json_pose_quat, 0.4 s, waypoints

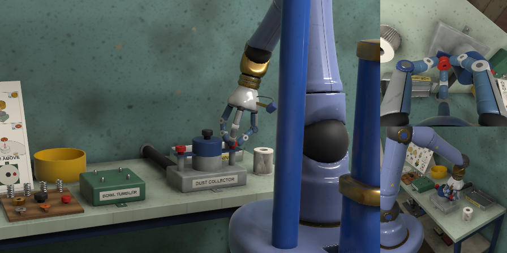R 440 30 114, 0 26 -96, 4 96 26, 22, tips 0 -18 144, 18 10 145, -16 10 146. Base. Camera -1069 747 521, 91 -36 -22, -36 -93 1
{"arm": {"position": [0.440, 0.030, 0.114], "rotation": [0.003, -0.020, -0.991, -0.133], "gripper": 0.022, "thumb": [0.000, -0.018, 0.144], "index": [0.018, 0.010, 0.145], "middle": [-0.016, 0.010, 0.146]}, "base": [0.000, 0.000, 0.000]}

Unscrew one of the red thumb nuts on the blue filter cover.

{"arm": {"position": [0.439, 0.032, 0.112], "rotation": [-0.053, 0.404, -0.905, -0.124], "gripper": 0.007, "thumb": [0.000, -0.014, 0.144], "index": [0.008, 0.004, 0.141], "middle": [-0.004, 0.009, 0.142]}}
